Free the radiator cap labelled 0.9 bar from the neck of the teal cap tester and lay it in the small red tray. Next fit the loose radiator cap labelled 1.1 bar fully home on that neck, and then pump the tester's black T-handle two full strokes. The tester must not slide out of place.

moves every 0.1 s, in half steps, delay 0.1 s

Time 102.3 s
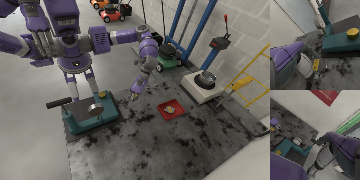C549 R423577368497600506545506411096t515488623i521606624m504606625r487607622e354569364 L510651370501600500549500587048t515485624i525421626m506423625r490457556e523599464

L396470515
L395478517
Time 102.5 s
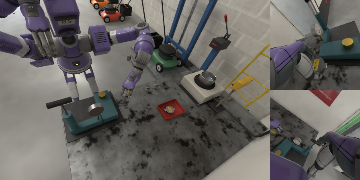C549 R423577368497600506545506411096t515488623i521606624m504606625r487607622e354569364 L501648371501600500550500587048t515485624i525421626m506423625r490457556e522597464

L395486517
L393492516
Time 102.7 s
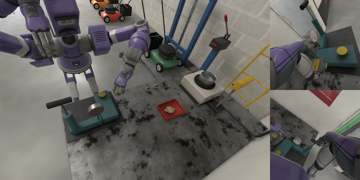C549 R423577368497600506545506411096t515488623i521606624m504606625r487607622e354569364 L490645373501600500550500587048t515485624i525421626m506423625r490457556e521594465

L402502514e477456483
L419512513
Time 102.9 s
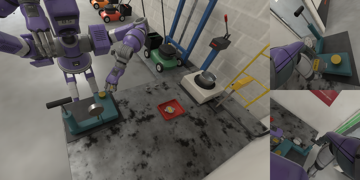C549 R423577368497600506545506411096t515488623i521606624m504606625r487607622e354569364 L478644375501600500550500587048t515485624i525421626m506423625r490457556e519590464

L440514510
L461512506
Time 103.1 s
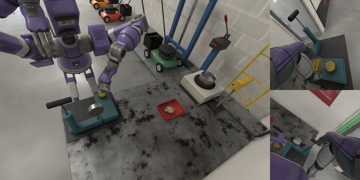C549 R423577368497600506545506411096t515488623i521606624m504606625r487607622e354569364 L469646377501600500550500587048t515485624i525421626m506423625r490457556e516585462

L482506503t506454483i496528493m500522493r500499500
hold
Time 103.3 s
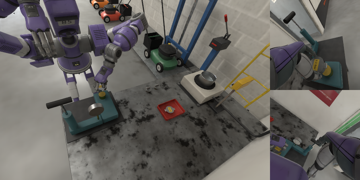C549 R423577368497600506545506411096t515488623i521606624m504606625r487607622e354569364 L464647377501600500550500587048t515485624i525421626m506423625r490457556e515582460

L500500500
hold
